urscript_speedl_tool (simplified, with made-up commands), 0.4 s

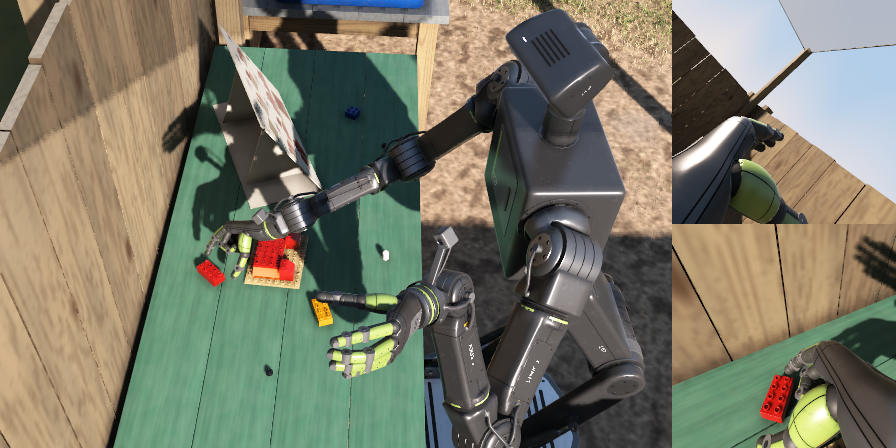R -237 1456 1190, -49 73 -48, -70 0 72, 53, tips 15 0 124, 15 93 126, 6 43 74, -10 40 66, -22 39 59. L 8 890 629, -98 -16 -11, -16 35 92, 96, tips 15 12 123, 21 -106 124, 4 -106 125, -13 -107 122, -28 -104 102. Base. Camera 1512, 1 74 67, 100 -2 0

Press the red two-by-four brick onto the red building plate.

right: speedl(in_tool([-0.011, 0.032, 0.038, 0.00, 0.00, 0.00]), a=5)
right: rq_move(115)
right: set_thumb([0.000, 0.000, 0.000])
right: set_index([0.000, 0.000, 0.000])
right: set_middle([0.000, 0.000, 0.000])
right: set_ring([0.000, 0.000, 0.000])
right: set_little([0.000, 0.000, 0.000])
left: speedl(in_tool([0.000, 0.000, -0.001, 0.00, 0.00, 0.00]), a=5)
left: rq_move(0)
left: set_thumb([0.000, 0.000, 0.000])
left: set_index([0.000, 0.000, 0.000])
left: set_middle([0.000, 0.000, 0.000])
left: set_ring([0.000, 0.000, 0.000])
left: set_little([0.000, 0.000, 0.000])
set_base([0.000, 0.000, 0.000])
